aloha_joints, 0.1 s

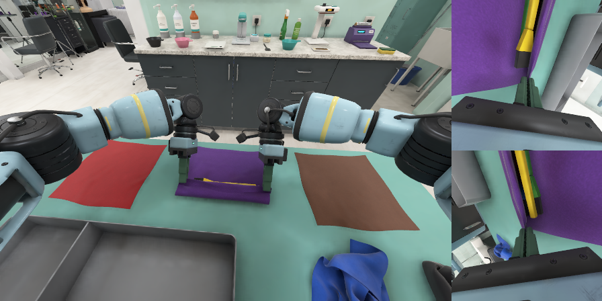R joints 119 23 -102 76 -53 100 -32, 460 -118 857, -65 7 -75, 75 -8 -66, 2. L joints 118 16 -101 63 122 -110 -46, 487 126 857, -67 7 -74, -74 8 67, 3. Torso joints 358. Base. Head 0 46. Camera 211 0 1260, 70 0 -72, 0 -100 0
[2.066, 0.274, -1.767, 1.106, 2.126, -1.920, -0.810, 0.03, 2.082, 0.397, -1.773, 1.321, -0.930, 1.748, -0.555, 0.02, 0.358, 0.000, 0.000, 0.000, -0.001, 0.801]

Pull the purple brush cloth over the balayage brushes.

[2.078, 0.256, -1.804, 1.076, 2.146, -1.909, -0.836, 0.16, 2.076, 0.388, -1.774, 1.297, -0.934, 1.752, -0.569, 0.17, 0.359, 0.000, 0.000, 0.000, -0.001, 0.801]
